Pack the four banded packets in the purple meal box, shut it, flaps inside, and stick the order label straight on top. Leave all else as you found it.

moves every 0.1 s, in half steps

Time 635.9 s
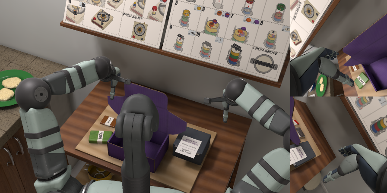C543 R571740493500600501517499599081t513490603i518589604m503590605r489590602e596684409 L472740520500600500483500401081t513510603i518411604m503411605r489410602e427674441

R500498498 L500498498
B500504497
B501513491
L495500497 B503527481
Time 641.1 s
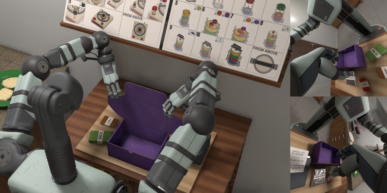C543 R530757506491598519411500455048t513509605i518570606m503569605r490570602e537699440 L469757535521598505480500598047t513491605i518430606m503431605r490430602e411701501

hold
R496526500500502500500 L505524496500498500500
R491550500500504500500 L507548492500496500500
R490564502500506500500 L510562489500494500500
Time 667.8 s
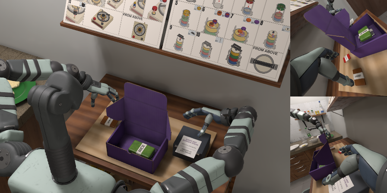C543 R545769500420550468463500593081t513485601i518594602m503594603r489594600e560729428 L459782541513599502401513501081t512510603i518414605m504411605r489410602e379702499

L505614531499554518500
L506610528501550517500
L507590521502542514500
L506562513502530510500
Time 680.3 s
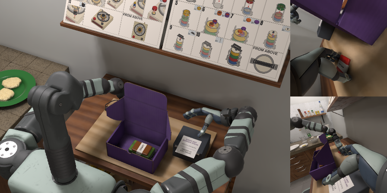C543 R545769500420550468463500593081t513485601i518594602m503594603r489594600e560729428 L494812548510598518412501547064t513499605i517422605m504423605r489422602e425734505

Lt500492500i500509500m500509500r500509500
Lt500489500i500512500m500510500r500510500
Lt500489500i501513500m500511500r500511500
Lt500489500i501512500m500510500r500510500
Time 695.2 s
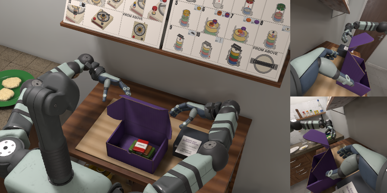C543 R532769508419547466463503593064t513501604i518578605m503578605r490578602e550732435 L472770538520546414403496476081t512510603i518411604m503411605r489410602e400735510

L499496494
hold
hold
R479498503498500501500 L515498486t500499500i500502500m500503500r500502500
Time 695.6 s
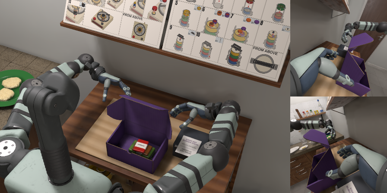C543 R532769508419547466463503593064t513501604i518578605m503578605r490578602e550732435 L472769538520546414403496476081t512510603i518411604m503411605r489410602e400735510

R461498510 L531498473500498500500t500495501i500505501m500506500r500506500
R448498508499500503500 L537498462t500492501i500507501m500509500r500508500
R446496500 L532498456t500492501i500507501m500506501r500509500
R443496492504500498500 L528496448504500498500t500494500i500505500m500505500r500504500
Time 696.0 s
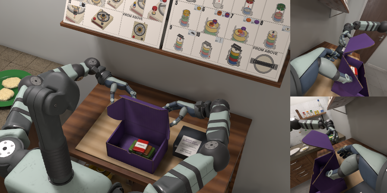C543 R521769510418546465463504593065t512501604i518578605m503578605r490578602e551731434 L480769530520546414403496475070t512502605i518420606m503419605r489420602e400731510

R446498489509500496500 L524498448509500496500t500499500i499500500m500501500r500503500
R458500483518500491500 L511500454518500491500t501491501i500504501m500503500
R474502475525500488500 L497502466525500488500t501492501i500503500r500505500
R483502470529500486500 L488502470529500486500e468466494
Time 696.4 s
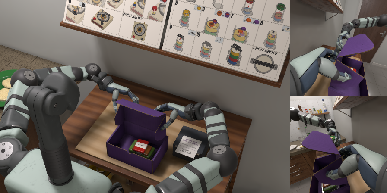C543 R514770507422556472462494592065t512501604i518578605m503578605r490578602e555728428 L481770522524556421403507476061t513497605i517423606m503422605r489423602e395723509

R484504472529500486500 L488504470529500486500t500495500i500503500m500502500r500504500
R485506474529500486500 L487506473528500484500i500503500m500502500r500503500
R487508473529500486500t501501501 L487508473528500484500t500496500m500502500
R487510473529500486500 L487510473529500486500t500496500i500504500m500502500r500503500
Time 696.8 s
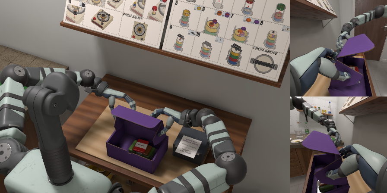C543 R511771503428567484461480590065t512500604i517578605m503578605r490578602e559725419 L479772518530567432405520478058t513494605i517424606m503424605r489427602e388716507

R487512473529500486500e516508465 L487510473529500486500t500496500m500502500
R488512475530500488500e514510469 L488512475529502486500t500498500r500502500
R489516477530500488500t501500500i500499500r500499500e511506472 L487514478529502486500r500502500
R489516478529500486500t500504500i500496500m500498500r500495500e509502473 L488516479529500486500t500500499i501502500
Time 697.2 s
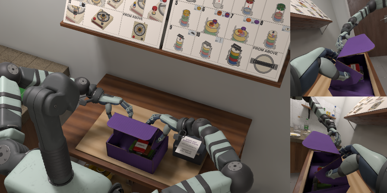C543 R509775498436577501458464583065t513501605i517578605m503578605r490578602e563726412 L477775513538578450408536485056t513494605i517424605m503426605r489430602e384712505

R489516478527500487500t500506500i500495500r500494500e509506473 L488518479526500485500
R489516478527500487500t500507500m500497500e508508476 L488518479524500486500t500501500i500501500
R490516480523500489500t500506500i500495500m500497500r500496500e507510479 L486514485523500489500
R494510487514500493500t500504500r500496500 L479502502516500492500
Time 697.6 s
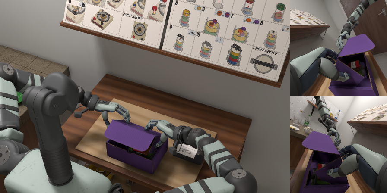C543 R508779494444581515454454576057t513506605i517575605m503574605r490571602e564727406 L474779511545582464411546492058t513496605i517425605m503426605r489430602e380711504

Rt500502500m500498500r500496500 L472486516508502498500i500501500
Rt501500500 L480456505513512509500t500502500i500499500m500498500r500493500
Rt500499500i500497500 L493432481526522516500t500504500i500497500m500496500r500492500
L504426454538530519500
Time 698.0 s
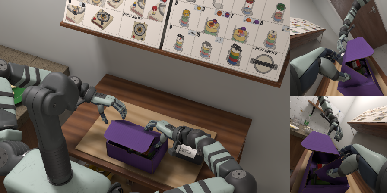C543 R507779495444581516454454576057t513504605i517574605m503573605r490568602e565728405 L471769511537589472409540507062t513498605i517423605m503423606r489424603e378703500

L513436436542534517500
L526456425546536511500
Ri500498501 L537474422545538505500
Rt501500500 L546492417544540499500
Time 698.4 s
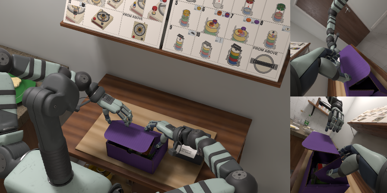C543 R508779494444581516454454576058t512504605i517575605m503573605r490568602e565728405 L477761496526597494413525543064t513499605i517422605m503422605r489422602e387686491

L552504416543540492500
Rm500501500 L552512416540540487500
L552514419537540484500
L542512435528534484500
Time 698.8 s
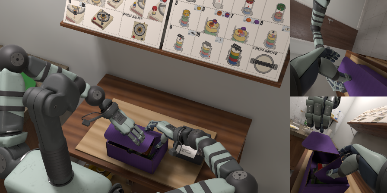C543 R508779494444581516454453576059t513503605i517575606m503573605r490568602e565728405 L489764479535593513432516572064t513499605i517422605m503422605r489422602e401679485

L529510455520524486500
L513506476509512491500
Ri500498500 L502500490503504496500
L497498499
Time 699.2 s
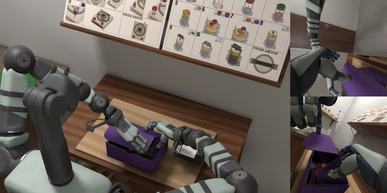C543 R508779494444581516454453576059t513503605i517575606m503574605r490568602e565728405 L492765475541590516439514578064t513499605i517422605m503422605r489422602e406679484

hold
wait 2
R497500499 L496500502
R496502502 L497500504
hold
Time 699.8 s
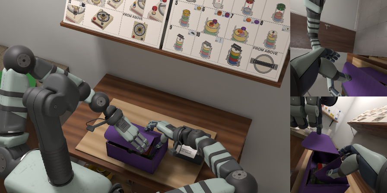C543 R508779495444581516454453576059t513503605i517575606m503574605r490568602e564728406 L492765476541590516439514578064t513499605i517422605m503422605r489422602e406679485

Rt500501500
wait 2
R499498498 L496504500
R500498496 L496514500500502500500
L497532504
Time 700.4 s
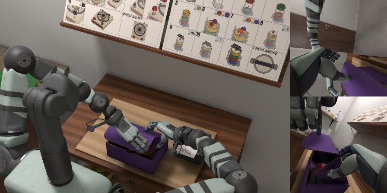C543 R508779494444581516454453576059t513503605i517575606m503574605r490568602e565728405 L492766476541590516439514578064t513499605i517422605m503422605r489422602e407680485

R501500497 L501544506
L504542507
L504534509
L504528513
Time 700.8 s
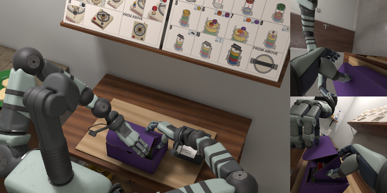C543 R509779494444581516454454576059t513503605i517574606m503574605r490568602e565728405 L493775478541590516439514578064t512499605i517422605m503422605r489422602e411685489

L505524515
L506520517
L507518519
R496500497504500498500 L504520513t500500499
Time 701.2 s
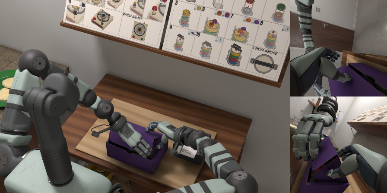C543 R509779494444581516454454576058t513503605i517573606m503574605r490568602e565728405 L495780481541590516439514578064t513499605i517422605m503422605r489422602e414689492

R496504495509500496500 L502522508
R493510490516502492500 L497524499
R489516487522500489500t500499500i501503500m500503500r500509500 L495528494
R491520487523500489500t500498500i501504500m500504500r500510500 L493528490
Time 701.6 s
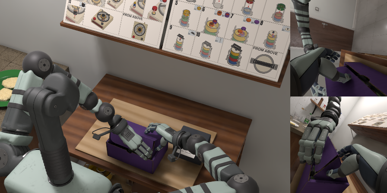C543 R508781493449582525452448571059t512503605i517574606m503574605r490570602e565729403 L495785482541590516439514578063t514498604i517422605m503422605r489422602e416692494

R492518488521498488500t500497500 L493524490
R494512492513488471500 L492516488t498501500
R494506496505478455500t501499500i500501500 L490506485
R494506496503478447500 L483496479t498501501
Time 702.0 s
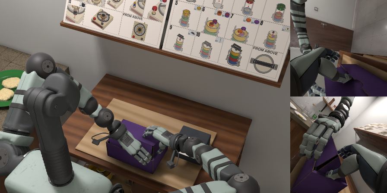C543 R508784492463588530436453561065t512500604i518578606m503577605r490578602e565726404 L494789479541590516439514578064t513499604i517422605m503422605r489422602e417694495

R495510494506480444500t500501500 L474490475e482490500
R494512492510484444500t500501500e486458525 L460482477t501500500
R493514490512486443500 L447474484
R491518491514490446500i500498500 L437466500
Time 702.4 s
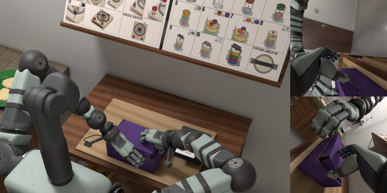C543 R508787490497594533415480549065t513501604i518579605m503577605r490578602e562716409 L486785475541590516439514578064t512499604i517422605m503422605r489422602e411690494

R492518493515494453500 L431462514
R493516495514496464500 L428462526
R494512496512498474500 L431464532
R496510497509500487500 L442466531
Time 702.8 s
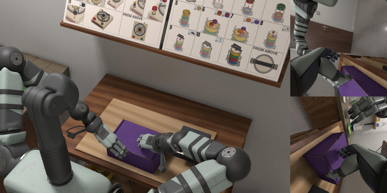C543 R507790490522588542411500546064t513501604i518578605m503577605r490578602e559712414 L472777480541590516439514578064t513499604i517422605m503422605r489422602e394684491

R498506496506500495500 L454470529
L475482517
L492494506
R502506499
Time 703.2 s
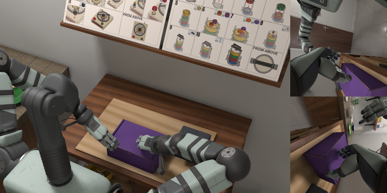C543 R507790490524586545411501545064t513501604i517577605m503577605r490578602e559712414 L466773484541590516439514578064t513499604i517422605m503422605r489422602e386682488

hold
hold
R499506498i502499500
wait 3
R505484497497504504500t500504500i501495500m500496500r500496500 L503500512500496504500t500495500i500503500m500503500r500503500
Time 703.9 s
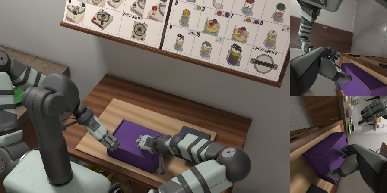C543 R507790490523586545411500545064t513501604i517577605m503577605r490578602e559712413 L466774484541590516439514578064t513499604i517422605m503422605r489422602e386682488

R515468495499508512500t500507500i501493500m500495500r500494500 L508502525497492508500t500494500i500507500m500507500r500506500
R531470491503518530500t500505500m500495500 L510502538494488514500t500494500i500505500r500504500
R547490486507526546500t500505500i500495500m500495500r500495500 L511502546491486518500t500494500i500505500m500505500r500504500
R556506483511528555500t500504500m500495500r500495500 L516502555490484520500t500498500i500501500m500502500r500505500
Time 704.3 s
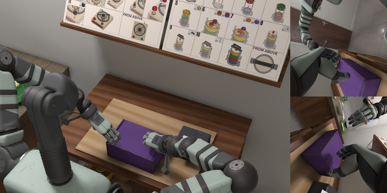C543 R513786488512589545419483555052t513507605i518570605m503572605r490572602e563717402 L467774492531594515432511573051t513493604i517428605m503429606r489427602e390682488

R561512483515528557500t500501500i500499500m500499500 L517504563488480521500t500492500i500504500m500502500
R561516483518526556500t500507500i500495500m500498500 L517506565488480521500t500499500i500501500r500501500
R559516484524526553500t500501500i500499500 L515506566487480520500t500497500i500501500r500501500
R560518482529524550500t500503500i500498500 L513506567486478520500t500489499i500506499m500505499
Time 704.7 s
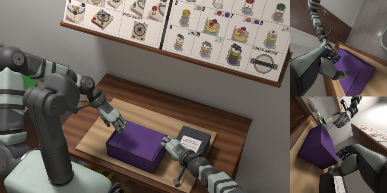C543 R525790485486581556445446564043t513512605i518566605m503569605r490568602e567732385 L471776505515599509422506562045t513489604i517431605m503431606r489431602e398685492

R559520480533522549500t500499500i500501500 L512506565485478519500t500501500i500502500m500502500
R560522482538520546500 L512504556486482516500t500503500
R560524482543518541500 L509504551487484515500
R548520483537514531500 L506504539490488512500
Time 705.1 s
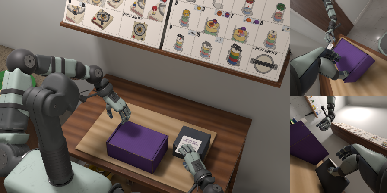C543 R537793482474560575474420555044t513511605i518567605m503568605r490568602e566745383 L473777517502600500414502551042t513487604i517433605m503433605r490432602e404692497

R530512488530510521500 L504502527493490508500
R513504494519504511500 L500500513
hold
R496496500
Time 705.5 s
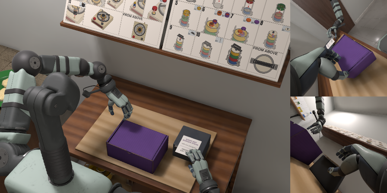C543 R543795480472542586487409540044t513511605i518567605m503568605r490568602e565753387 L474778522497600495411500546043t513489604i517433605m503433606r490432602e406694498

R496496500500502500500
hold
hold
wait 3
R497496499
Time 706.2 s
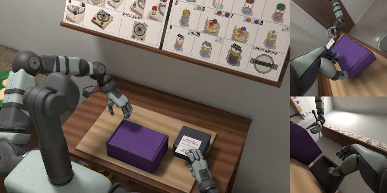C543 R543795480472542586487409540044t513511605i518567605m503568605r490568602e565753387 L474778522497600496411500546043t513489604i517433605m503433606r490432602e406694498

hold
hold
hold
R491498518t500503500i500497500m500497500r500497500
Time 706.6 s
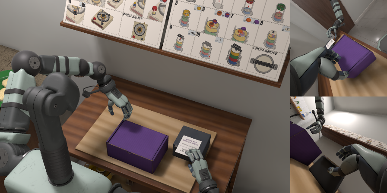C543 R543795480472542586487409540044t513511605i518567605m503568605r490568602e565753387 L474778522497600496411500546043t513489604i517433605m503433606r490432602e406694498

R484498535t500505500i500495500m500495500r500495500
R483498542m500495500r500495500 L496498500
R486498536t500505500i500496500m500495500r500495500
R490498520t500504500i500496500m500495500r500495500
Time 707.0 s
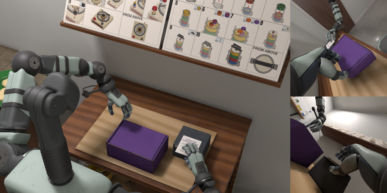C543 R540795488472542586487409540033t513516605i518561605m503562605r490562602e564754393 L474778522497600496411500546043t513489604i517433605m503433606r490432602e406694498

Rt500504500i500496500m500495500r500495500
Rt500504500i500496500m500495500r500495500
Rt500505500i500496500m500495500r500496500
Rt500505500i500496500m500495500r500495500
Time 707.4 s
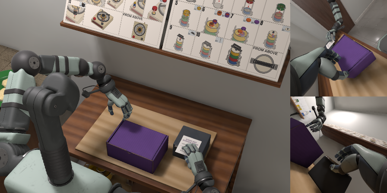C543 R540795489472542586487409540022t513521605i518556605m503555605r490556602e564754394 L474777522497600496411500546043t513489604i517433605m503433606r490432602e406694498

Rt499505500i500496500m500495500r500496500
Rt499505500i500496500m500495500r500495500
Rt500505500i500496500m500495500r500495500
Rt500505500i500496500m500495500r500495500
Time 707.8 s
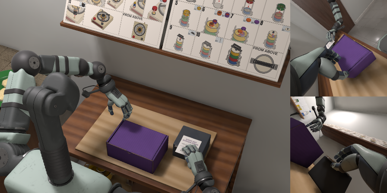C543 R540795489472542586487409540011t513527605i518551605m503549605r490550602e564754394 L474777522497600496411500546043t513489604i517433605m503433606r490432602e406694498

Rt500505500i500496500m500495500r500495500
R497498499t500505500i500496500m500495500r500495500
Rt500505500i500495500m500495500r500495500
Rt500506500i500495500r500496500
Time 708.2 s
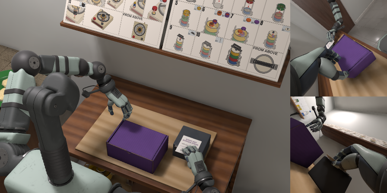C543 R540795489472542586487409540000t513533605i518546605m503544606r490544602e564754394 L474777522497600496411500546043t513489604i517433605m503433606r490432602e406694498

R497496499t500502499i500495500m500499499
R497484499t500504498i500499499m500497498r500496500
R497468499t501509497i499496498m500496498 L497500499
R498454496t502516494i499494497m500496498
